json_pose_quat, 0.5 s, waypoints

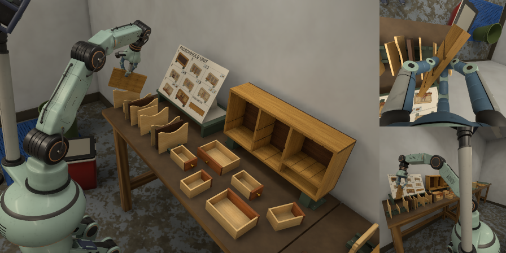R 517 231 266, -15 33 -93, 58 79 18, 5, tips 0 -16 147, 5 6 144, -5 6 145. Base. Camera -344 -969 943, 62 54 -57, 68 -73 6
{"arm": {"position": [0.517, 0.231, 0.266], "rotation": [0.125, -0.292, -0.938, -0.137], "gripper": 0.005, "thumb": [0.000, -0.016, 0.147], "index": [0.005, 0.006, 0.144], "middle": [-0.005, 0.006, 0.145]}, "base": [0.000, 0.000, 0.000]}

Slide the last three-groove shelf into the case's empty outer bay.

{"arm": {"position": [0.521, 0.223, 0.285], "rotation": [0.248, -0.447, -0.827, -0.235], "gripper": 0.013, "thumb": [0.000, 0.007, 0.134], "index": [-0.015, -0.009, 0.127], "middle": [0.016, -0.009, 0.127]}}
